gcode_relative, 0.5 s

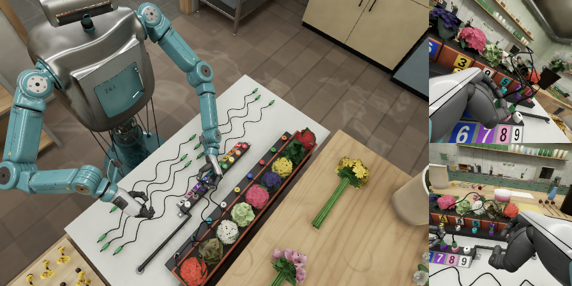R 563 -233 1029, 19 54 -82, 97 -25 6, 12, tips 18 28 106, 17 66 108, 6 44 74. L 626 -39 926, 9 -97 -22, -100 -9 -1, 0, tips 19 -35 106, 19 -53 107, 6 -43 72. Base. Camera 875 -326 1945, -30 40 -87, 74 67 5

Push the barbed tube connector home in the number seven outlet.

T1 G91 G1 X0.0 Y0.0 Z0.0 A0.0 B0.0 C0.0 S12.0
T2 G91 G1 X-0.2 Y2.0 Z-13.5
T2 M100 (thumb) 1.3 -7.4 -5.2
T2 M100 (index) 1.5 7.0 -6.0
T2 M100 (middle) 0.2 -0.2 -4.9
